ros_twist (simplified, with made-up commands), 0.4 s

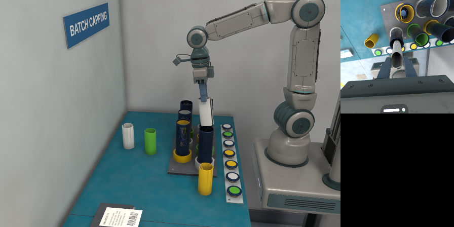R 392 -6 322, -15 1 -99, -6 -100 0, 29. Base. Camera 369 1061 756, 13 -89 -43, -99 -14 0

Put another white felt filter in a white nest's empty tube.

twist: {linear: {x: 0.001, y: 0.002, z: -0.027}, angular: {x: 0.00, y: 0.00, z: 0.00}}
gripper: {position: 0.025}
cmd_vel: {linear: {x: 0.000, y: 0.000}, angular: {z: 0.000}}
